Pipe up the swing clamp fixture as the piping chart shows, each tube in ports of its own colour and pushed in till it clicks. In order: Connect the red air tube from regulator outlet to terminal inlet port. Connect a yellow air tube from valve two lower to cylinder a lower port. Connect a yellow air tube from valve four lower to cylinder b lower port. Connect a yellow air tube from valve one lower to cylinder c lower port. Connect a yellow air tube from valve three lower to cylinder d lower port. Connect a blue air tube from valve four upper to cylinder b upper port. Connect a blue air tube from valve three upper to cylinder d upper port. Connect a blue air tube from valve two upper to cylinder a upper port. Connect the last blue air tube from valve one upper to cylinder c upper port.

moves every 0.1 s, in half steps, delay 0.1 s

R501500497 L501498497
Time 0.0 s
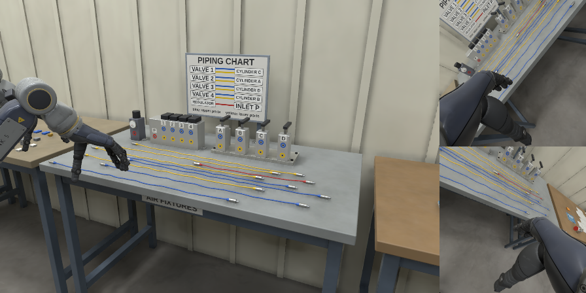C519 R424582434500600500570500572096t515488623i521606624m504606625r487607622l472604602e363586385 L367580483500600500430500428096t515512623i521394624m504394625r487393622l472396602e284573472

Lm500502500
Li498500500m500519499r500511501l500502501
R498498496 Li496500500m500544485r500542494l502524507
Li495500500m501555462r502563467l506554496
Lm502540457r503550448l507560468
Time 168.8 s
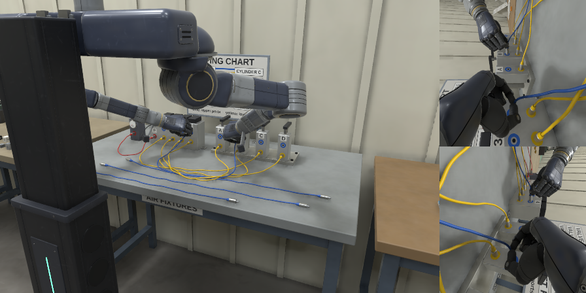C519 R518610575530565570408499540000t519538606i522551608m507544574r490541565l479539559e547543463 L464609599544563564411521540000t518463606i520450608m507456574r490460566l478460559e363550536

R512500516i502481485m500500497r500500497l501500497 L503500521t502479486i504519485m500500497r500500497l501500497
R513500518m500500497r500500497l501501498 L507500519m500500497r500500497
R513498518m500500497l501501498 L507500519m500500497r500500497l501499498
R510498513m500500497r500500497l500500498 L501500517m500500497r500500497l501499498
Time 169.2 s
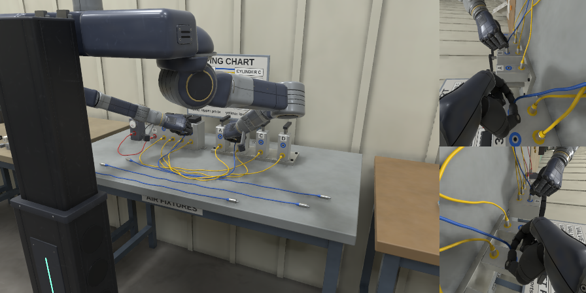C519 R518609576530565570408499540000t518538606i520551608m507544570r490541561l479540555e546543464 L464609600543563564411521540000t518462606i520450607m507456570r490460562l479460556e364549537

Rm500500497l500500498 Lm500500497r500500497l500500498
Rm500500497r499501497l500500498 Lm500500497l500500498
Rm500500497l500501498 Lm500500497r500499497l500500498
Rm500500497 Lm500500497l500499498
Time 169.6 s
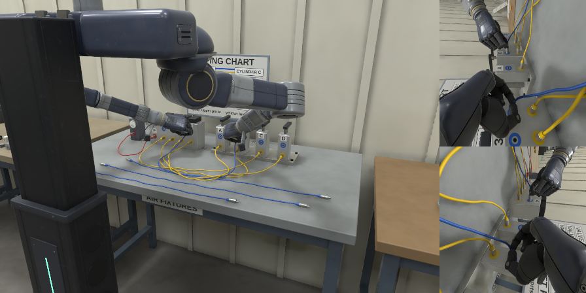C519 R519609576530565570408499539000t518538606i519551607m507544566r490541558l479540553e546543464 L464609600543563564411521540000t518462606i520450607m507456566r490460559l479460553e364550537

Rr500501499 Lt502480487i504518486
R512500512t502514492i503488491m500500501r500500501l500500501 Lt502486492i503511491m500500501r500500502l500500501
R511498510t500502499i500503498m500500504r500499504l501498503 L500498513t500498499i500496498m500502504r500501506l500500503
R507498506t499492501i498514500m500499509r500499508l500499505 L500498509t499508502i498486501m499500506r500501505l501502507
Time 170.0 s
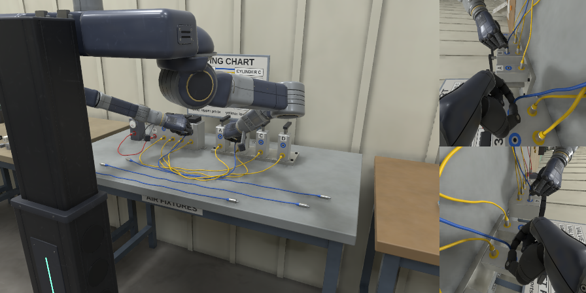C519 R519609576530565570408499540000t518538605i519552607m507544565r490541559l479540553e546543464 L464609600543563564411521540000t518462605i519448606m507457565r490460560l478459553e364549537

R503496501t499489502i498516501l500499504 L498496501t499511502i498484501m499500505
R495488489t498487504r500500504 L494488492t498513504i498487502m500500503r500500502l500501504
R491478477t499495500i499504500m499501503r500500502l500500502 L488478484t497512503i499496500m500500502r500500502
R496468469503506501500t500499499 L483470475500496500500t500502500m500500504r500500502l500500501
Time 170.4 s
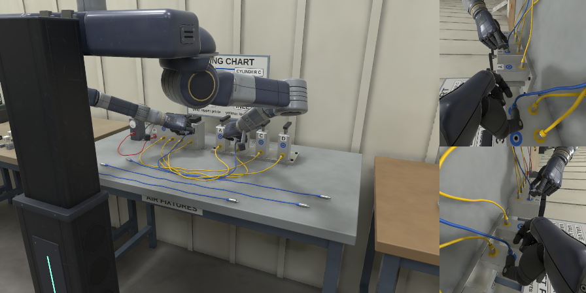C519 R519607575531564570408500540014t517527608i517567608m506543573r490540565l478539557e548539463 L463608599543563565410520539014t517474608i517433608m506457571r490460564l479461559e361547536

R503468461505510502500t500501499i500499500l501500502 L478468473498492501500t500498499i500501500r500500502
R516474455508516503500 L475474474496486502500
R526484452510524506500 L471482476495480503500
R533490449512528507500 L466488476495476503500
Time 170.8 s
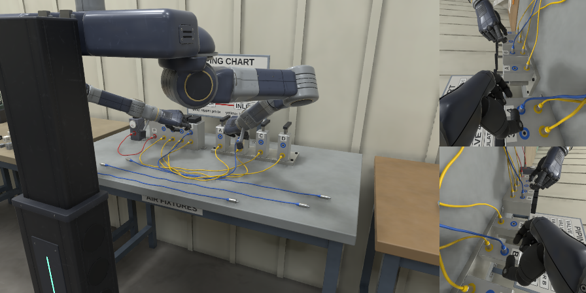C519 R522602566538561569414494551013t517527607i517567608m506544574r490540566l479539559e553532455 L457602594535565567406520529012t517473607i517433608m506457574r490460566l479461560e353541534

R537494447514530507500 L465494477495474503500
R541498443512532507500 L463496478493474503500
R547498440512532506500e513514447 L460496477494474505500
R556498436509532505500e511510444 L455496479495472504500
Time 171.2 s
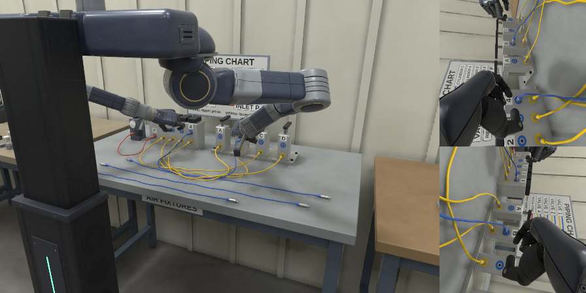C519 R532601553550557565429484569013t517527607i517567608m506544574r490540566l479539559e556534443 L449601590520569570402519509012t517472607i517433608m506457574r490460566l479461560e347536532

R562498435508532503500e509510440 L454498482495472503500
R567500432506532504500e507508439 L450500484495474503500
R571500431504532505500e504506438 L448500485493474503500
R574500432504532503500e502502439 L448500485493472503500
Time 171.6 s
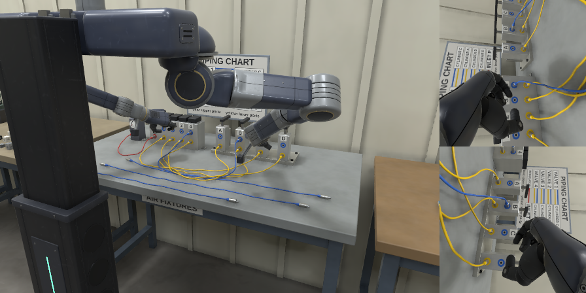C519 R547601538563556554449478583013t517527607i517567608m506544574r490540566l479539559e558536428 L437601586504573569402517488012t517472607i517433608m506457574r490460566l479461560e342534528

R574502432502532504500e499498447 L450502484494472505500
R571504431498532505500 L450504484495472504500
R568504430496532506500 L450506484495472503500
R567508431493534508500 L449508482493472503500e489494492
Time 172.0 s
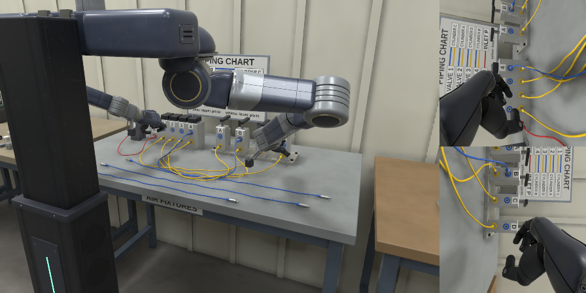C519 R563602522572559537471477593013t517527607i517567608m506544574r490540566l479539559e557535416 L426603583488576564407513467012t517472607i517433608m506457574r490460566l479461560e338534525

R565510431491534509500 L450510479494470505500
R563512432489534510500e500468487 L453512480494470505500
R559514434490532511500e500466491 L455514479493470503500
R552516437490532511500 L455518479493472503500
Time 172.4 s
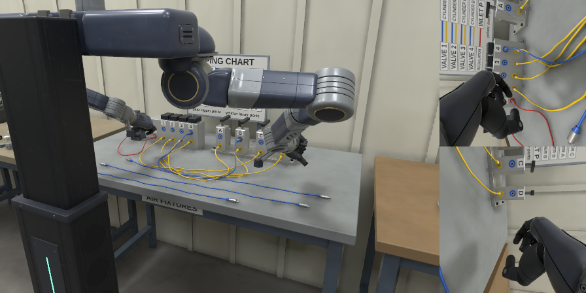C519 R577605507573567514497483598013t517527607i517567608m506544574r490540566l479539559e557528411 L414605578472578556416508446012t517472607i517433608m506457574r490460566l479461560e336535523

R543522442489532514500 L460524477493472503500
R532528447488530517500 L465530477494472505500
R526532452488528517500e503496507 L468534475494472505500
R519532460490526516500e500512500 L474532479495476504500
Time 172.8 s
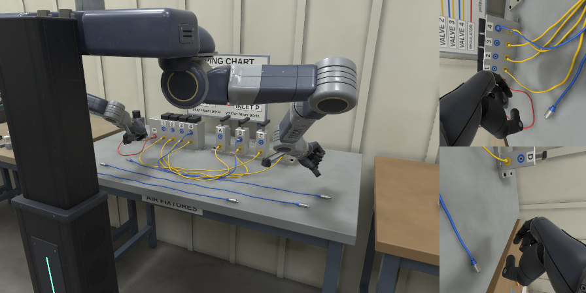C519 R585611494566575492521492598013t517527607i517567608m506544574r490540566l479539559e557526411 L406612573459580544429503429012t517472607i517433608m506457574r490460566l479461560e336541522

R513528467492522515500 L480526481496480502500
R509520476494516510500 L486518485496486502500
R504510485496510506500 L489512490498490501500
R500504491
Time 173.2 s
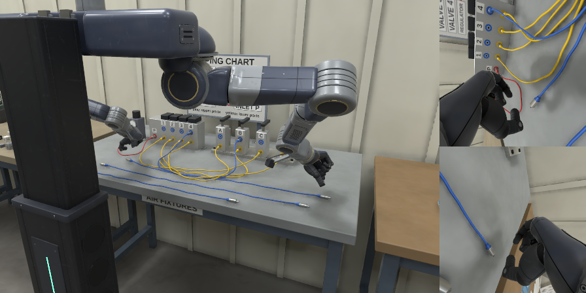C519 R587617488557580480534499594013t517527607i517567608m506544574r490540566l479539559e557527411 L403616570453580537438500421012t517472607i517433608m506457574r490460566l479461560e337546521

L496502497
hold
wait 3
R500500500 L500500500
hold
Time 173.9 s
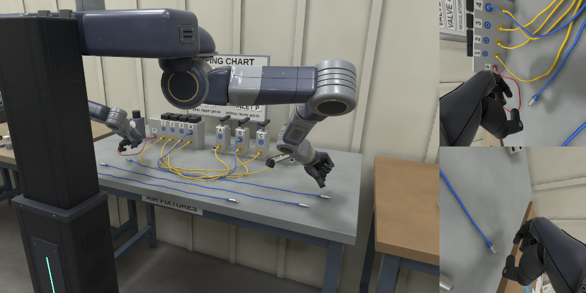C519 R587617488557580480534499594013t517527607i517567608m506544574r490540566l479539559e557527411 L402617570453580537438500421012t517472607i517433608m506457574r490460566l479461560e337546521

R498500501
hold
hold
hold
R499510498497504493500 L497512499503498507500e517508512
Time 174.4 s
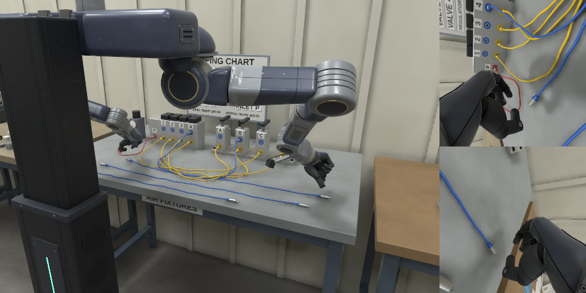C519 R587617488557580480534499594013t517527607i517567608m506544574r490540566l479539559e557527412 L402617570453580537438500421012t517472607i517433608m506457574r490460566l479461560e337547521

R501526497493506486500e501548515 L499526498509496514500e531522518
R501542497491508480500e495578513 L500540500514496520500e543538520
R503548496491508476500e488592517 L500548500517496523500e549546519
R499542498492506479500e485580516 L501542497515498517500
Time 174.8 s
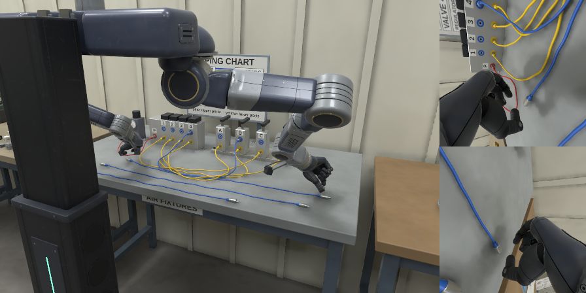C519 R588624488564572473538500592013t517527607i517567608m506544574r490540566l479539559e556542415 L402624570443571541441499420012t517472607i517433608m506457574r490460566l479461560e345554525

R497532499493502486500e487554510 L499532498510498511500
R498520496e493528508 L496520497
R498510496e498510505 L496512497501500502500
hold
